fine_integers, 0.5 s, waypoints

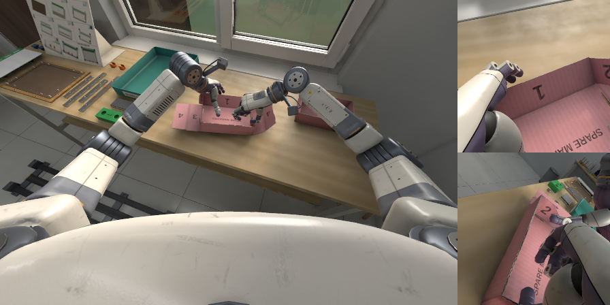R 524 -60 50, 1 24 -97, -1 97 24, 22, tips 19 20 105, 17 69 107, 6 44 74, -10 40 66, -21 39 60. L 602 30 60, -19 -37 -91, -98 6 18, 96, tips 15 36 106, 21 -130 107, 4 -130 108, -12 -131 104, -31 -125 83. Base. Head 0 60. Camera 113 0 517, 50 0 -87, 0 -100 0
52390,-5957,5000,-58,31072,3729,2173,1889,1950,10543,1727,6897,10722,630,4350,7443,-994,4015,6619,-2088,3923,5968,60215,2999,6040,19066,-19559,1840,9600,1518,3598,10645,2134,-12992,10670,408,-13049,10809,-1216,-13074,10435,-3065,-12494,8350,0,0,0,1,10504

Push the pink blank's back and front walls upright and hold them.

52241,-5919,3275,-60,31130,4139,2495,2024,1520,10605,1695,6827,10765,615,4357,7512,-1002,4021,6653,-2054,3925,5970,57531,2921,5615,19042,-19542,1787,9600,1456,3638,10637,2141,-13032,10729,396,-12976,10835,-1209,-13092,10423,-3072,-12563,8366,3,4,0,-5,10504
